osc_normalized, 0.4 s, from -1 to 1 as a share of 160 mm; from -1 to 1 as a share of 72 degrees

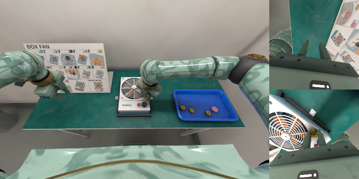R 399 -74 91, 1 0 -100, -65 -76 0, 22. L 389 341 141, 0 0 -100, 100 -7 0, 36. Base. Camera 152 -1 564, 53 -1 -85, -2 -100 0

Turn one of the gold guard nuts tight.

[0.000, 0.001, 0.000, -0.006, 0.000, 0.001, 0.32, 0.000, 0.000, 0.000, 0.000, 0.000, 0.000, 0.35, 0.000, 0.000, 0.000]
